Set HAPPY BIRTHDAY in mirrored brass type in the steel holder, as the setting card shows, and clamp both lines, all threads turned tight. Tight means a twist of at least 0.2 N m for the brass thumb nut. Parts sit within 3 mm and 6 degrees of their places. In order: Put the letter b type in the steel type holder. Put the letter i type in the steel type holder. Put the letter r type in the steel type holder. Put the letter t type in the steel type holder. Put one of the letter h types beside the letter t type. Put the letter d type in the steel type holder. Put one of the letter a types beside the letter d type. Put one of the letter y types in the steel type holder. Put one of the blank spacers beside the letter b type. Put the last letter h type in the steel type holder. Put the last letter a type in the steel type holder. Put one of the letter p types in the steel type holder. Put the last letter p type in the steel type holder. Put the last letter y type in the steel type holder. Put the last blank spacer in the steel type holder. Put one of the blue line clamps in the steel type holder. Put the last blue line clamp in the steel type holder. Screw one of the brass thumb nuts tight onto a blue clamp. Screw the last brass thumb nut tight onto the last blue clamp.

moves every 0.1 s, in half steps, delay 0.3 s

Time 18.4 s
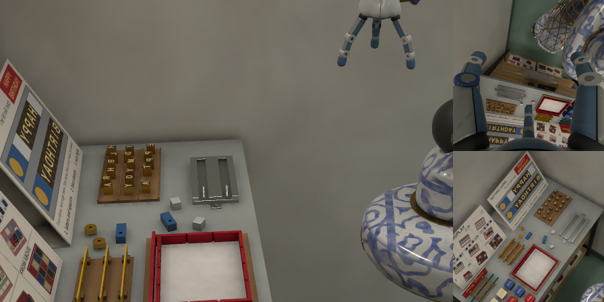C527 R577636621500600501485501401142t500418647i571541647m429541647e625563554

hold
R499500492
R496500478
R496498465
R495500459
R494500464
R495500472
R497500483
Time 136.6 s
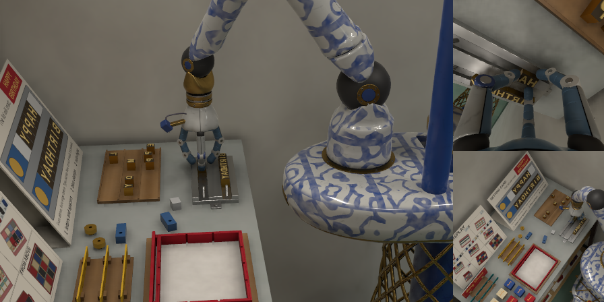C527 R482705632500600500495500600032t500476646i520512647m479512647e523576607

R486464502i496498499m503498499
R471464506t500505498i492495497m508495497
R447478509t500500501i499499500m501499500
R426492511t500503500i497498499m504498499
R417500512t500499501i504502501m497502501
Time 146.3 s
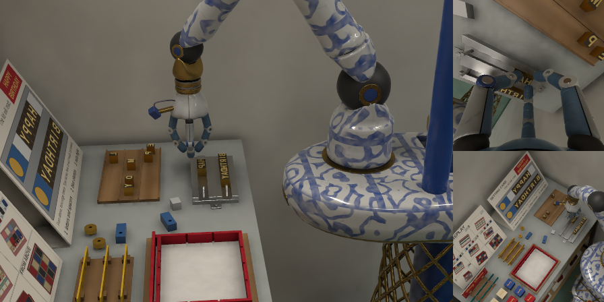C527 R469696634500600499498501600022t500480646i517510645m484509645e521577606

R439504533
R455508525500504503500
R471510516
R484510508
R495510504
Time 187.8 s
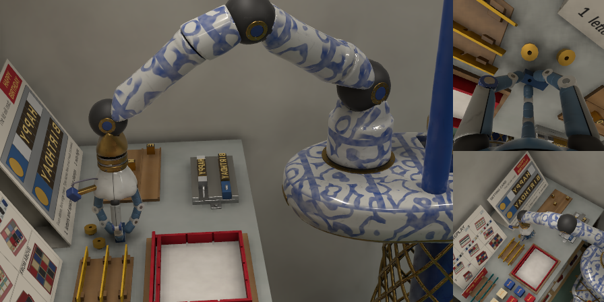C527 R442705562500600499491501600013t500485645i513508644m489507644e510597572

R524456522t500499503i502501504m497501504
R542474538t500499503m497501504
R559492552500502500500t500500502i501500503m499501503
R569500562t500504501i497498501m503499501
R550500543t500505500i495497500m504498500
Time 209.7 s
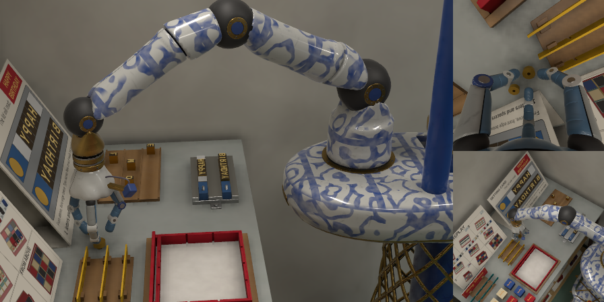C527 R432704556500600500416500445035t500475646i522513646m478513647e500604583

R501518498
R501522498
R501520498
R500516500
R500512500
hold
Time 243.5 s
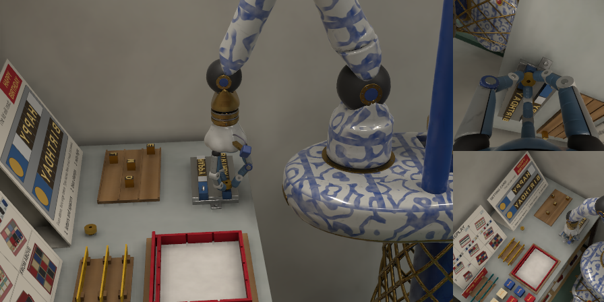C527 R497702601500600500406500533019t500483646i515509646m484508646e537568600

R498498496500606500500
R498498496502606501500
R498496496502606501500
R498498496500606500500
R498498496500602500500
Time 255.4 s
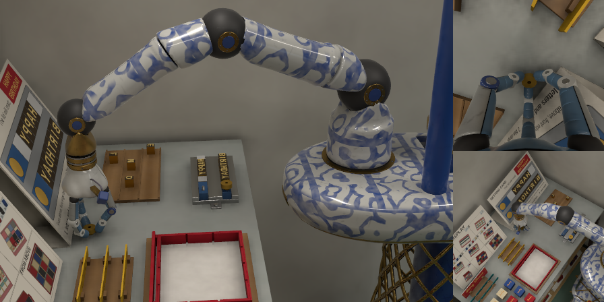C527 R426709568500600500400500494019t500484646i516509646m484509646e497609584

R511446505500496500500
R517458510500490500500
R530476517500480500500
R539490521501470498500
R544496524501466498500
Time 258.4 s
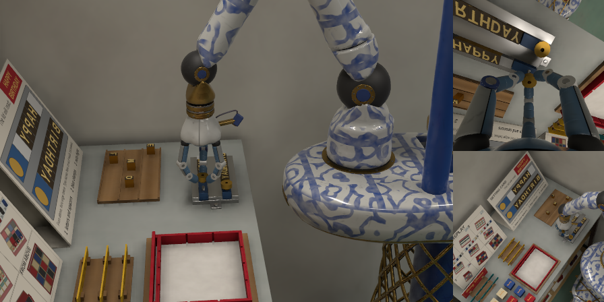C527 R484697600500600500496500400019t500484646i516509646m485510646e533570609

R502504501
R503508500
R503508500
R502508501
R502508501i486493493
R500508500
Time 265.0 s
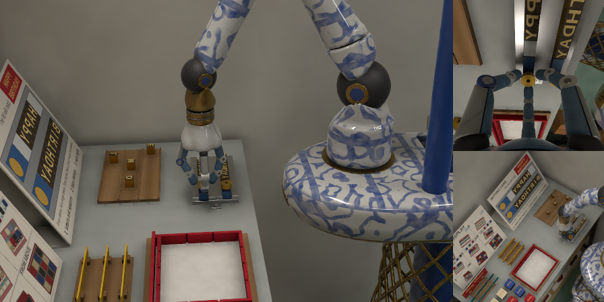C527 R484701600500600500598500478025t500480647i518510647m482510647e530573619

Rt500504497i495497497m507497496
R502500501500508500500t500507496i491495495m512494494
R500500500500544500500i492495496m510495495
R501498498500582500500m510495496
R501498498500598500500t500508497i491495496m511494495
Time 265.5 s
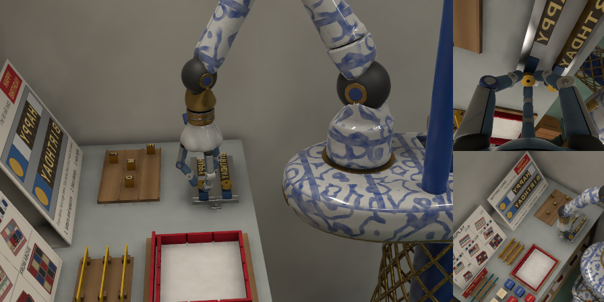C527 R484701600500600500598500479021t500482647i515509646m483509647e530573619

R501498498502602501500t500509496i490495495
R500498500502602501500t500510496i489495495m511493495
R500498500499602502500
R501498498499602502500
R501498498500602500500m511493494
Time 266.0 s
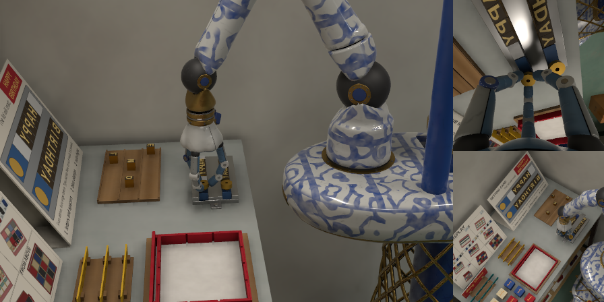C527 R484701600500600500540500408020t500482647i516508646m484509647e530572613

R501498498500600500500
R501498498500600500500
R501498498500602500500
R501498498500602500500e502498470
R500498497500600500500
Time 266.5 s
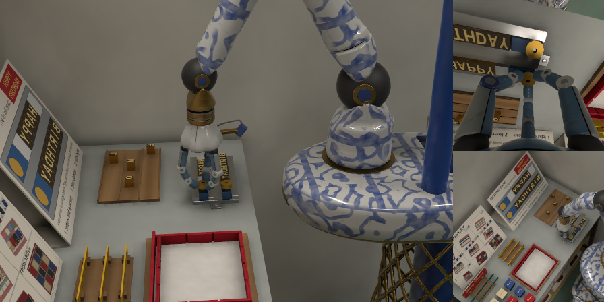C527 R484701600500600500455500411020t500482647i515508646m483509647e531571607

R500498497500600500500
R501498498500602500500
R502498497500602500500
R501498496500600500500
R500498497500600500500
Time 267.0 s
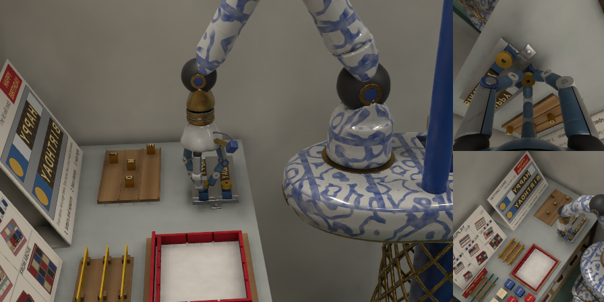C527 R484701600500600500400500499020t500482647i515509646m483509647e531571599

R500498497500600500500
R500498497500602500500
R501498496500602500500
R501498496500600500500
R501498496500600500500
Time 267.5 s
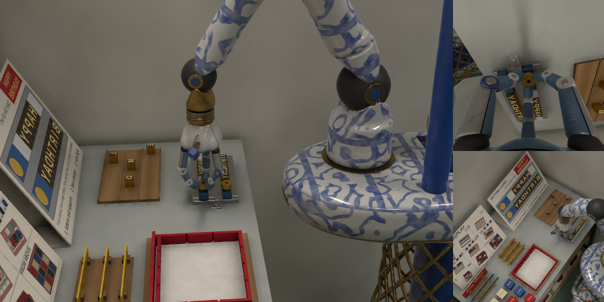C527 R484701600500600500443500582020t500483646i515510647m483509647e531572593

R500498497500602500500t500507497i489492494m513491493
R501498496500602500500
R501498496500600500500
R501498496500600500500e502510462
R501498496500600500500t500505498i490495496m508493496
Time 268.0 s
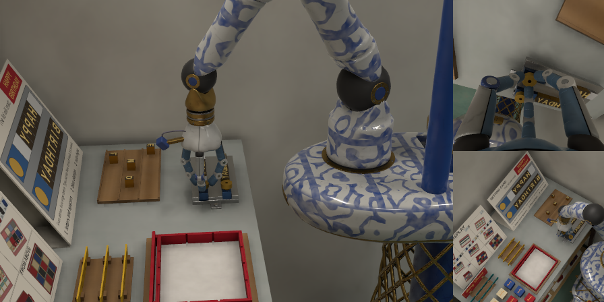C527 R484701600500600500537500593020t500484646i517510647m484510647e531573586

R501498496500600500500t500502499i496499499m502498499
R501498496498586499500t500499500i499501500m499501500
R500498497500514500500i499501499m497502500
R501500498501436498500t500498500i499502499m497502500
R503502500501404498500t500497500i499501499m496502501
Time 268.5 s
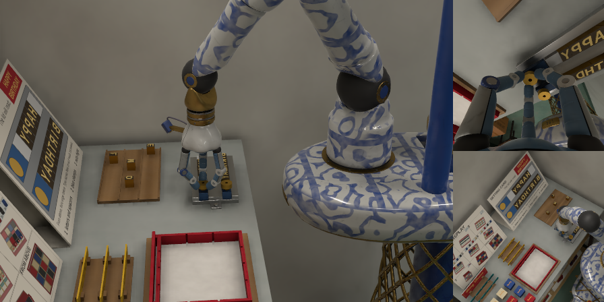C527 R484701600500600500594500535022t500483646i521510648m485510646e532576577

R502500501500398500500t500495500i501501499m496502500
R500500500500398500500t500495500m497501500
R499500502500398500500i501500499
R500500503500398500500i500499499
R502498501498398499500
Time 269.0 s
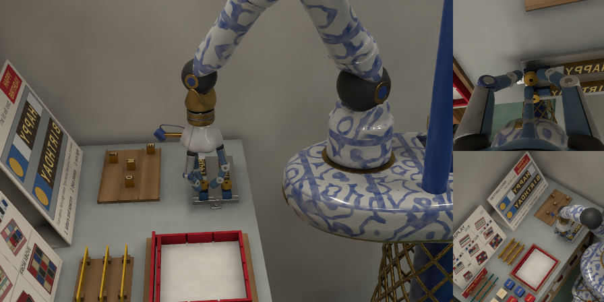C527 R484701600500600501539499592030t500478646i521512647m480512647e532574584

R500498500498400499500
R499500502500400500500i499500500
R499500502499400502500
R502500501500398500500
R502500501500398500500
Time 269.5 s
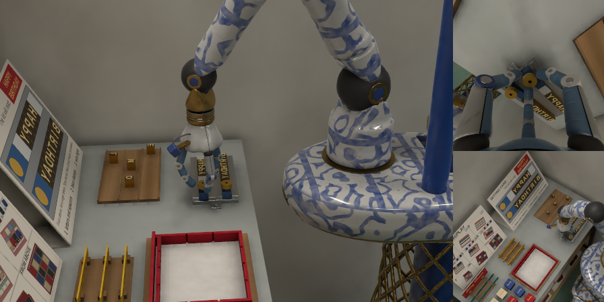C527 R484701600500600500445500584031t500477646i521512646m480512647e531572592

R500500500500400500500
R500498500500400500500
R500498500500400497500
R499500502501400498500
R499500502500398500500
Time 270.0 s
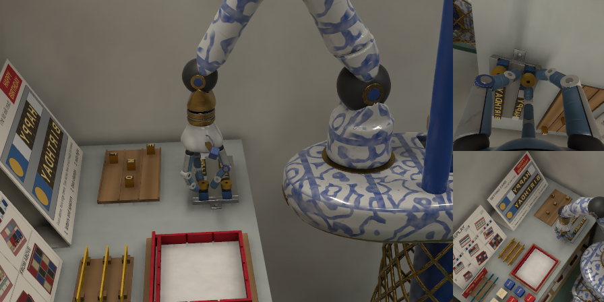C527 R484701600500600500400500491031t500477646i520512646m480512647e531571599

R502500501498398499500
R502500501498400499500
R500500500500400500500
R500500500500400500500
R500500500500400500500
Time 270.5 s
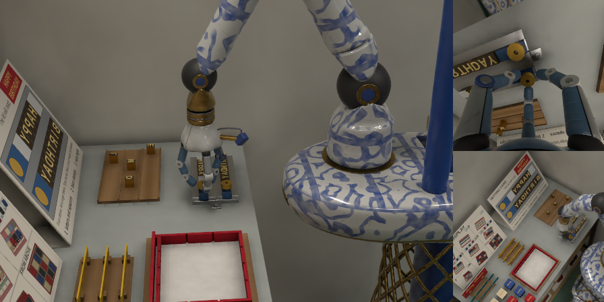C527 R484701600500600500452500412031t500477646i520512646m480512647e531571605

R499500502500398500500
R502500501500398500500
R502500501501400498500
R500500500501400498500
R500500500500398500500t500502500i498499500m502498500
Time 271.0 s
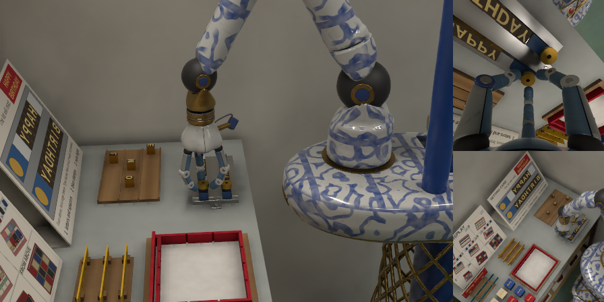C527 R484701600500600500538500408031t500477646i520512646m480512647e530572612

R500500500498398499500t500505500i496498500m504497500
R502500501498408499500
R499500502500444500500t500505500i496498500m505498500
Rt500499500i496498500m505498500
R500500500500498500500t500501500i500499500m502500500
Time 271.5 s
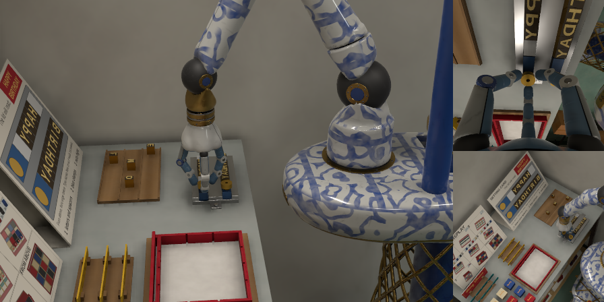C527 R484701600500600500598500478024t500480647i517510646m482510647e530573619

Rt500504498i496497498m505497497
Rt500508497i492495496m509495495
R500500500500508500500t500509496i489493494m512493493
R500500500500544500500
R500498500500582500500m511494494
R500498500500598500500i490495495
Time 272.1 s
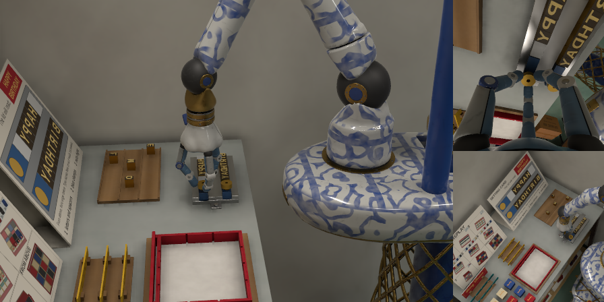C527 R484701600500600500599500485021t500482646i516509646m484509647e529573619

R500498500502602501500m510494495
R500498500502602501500
R503498500499602502500
R503498500499600502500
R501498498500600500500
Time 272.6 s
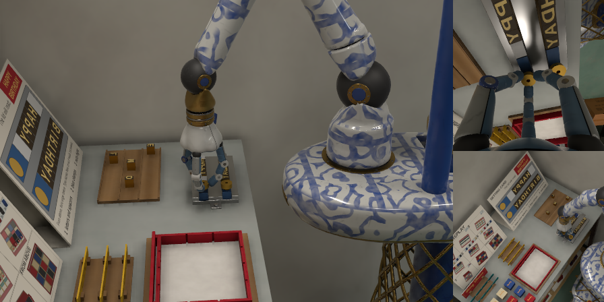C527 R484701600500600500557500418020t500482646i516509646m485509646e530572613

R501498498500602500500
R501498498500602500500
R501498498500600500500
R501498498500600500500
R502498497500602500500
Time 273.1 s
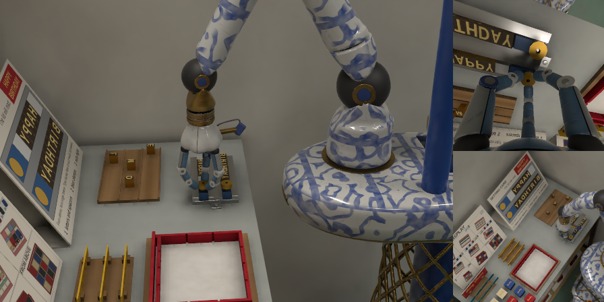C527 R484701600500600500454500411020t500482646i515509646m484509646e530571606

R502498497500602500500e504500471
R502498497500600500500
R502498497500600500500
R501498496500602500500
R501498496500600500500
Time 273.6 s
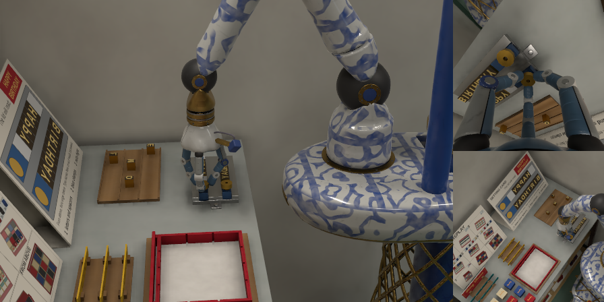C527 R484701600500600500402500479020t500482646i515509646m484509647e531571600

R501498496500600500500
R501498496500602500500
R501498496500600500500
R501498496500600500500
R501498496500602500500
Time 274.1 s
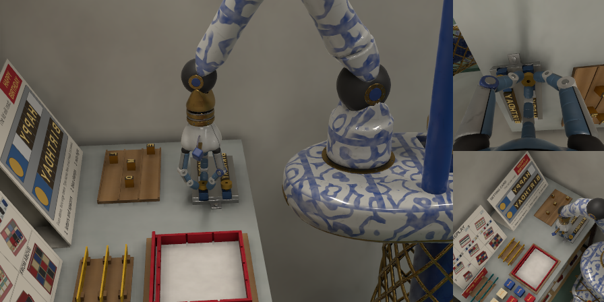C527 R484701600500600500436500577020t500483646i515510646m483510647e531572593

R501498496500602500500
R501498496500600500500i489493495m512491494e503506465
R501498496500600500500i489494495
R501498496500600500500m511491494
R500498497500600500500t500504498i491496496m508493496
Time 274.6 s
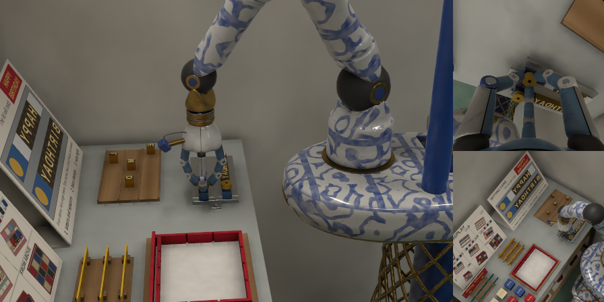C527 R484701600500600500519500598020t500484646i516511646m484511647e531573585

R501498496500602500500t500502500i497499499m502498499
R501498496500586500500t500499500i500501500m499500500
R501498496500514500500t500499500i500501500m498501500
R501500498500438500500t500498499i499502499m497502500
R502502501500402500500t500497500i499501499m497502500
